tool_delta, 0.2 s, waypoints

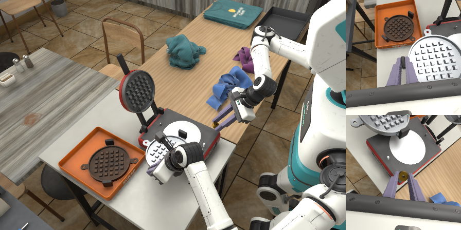R 143 843 707, -54 84 7, -18 -20 96, 28. L -105 828 495, -48 82 31, 54 0 84, 12. Base. Camera 1770, -3 74 67, 100 4 0

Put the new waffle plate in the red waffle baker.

R500500500500500500472 L508551505497500500488 B500500500
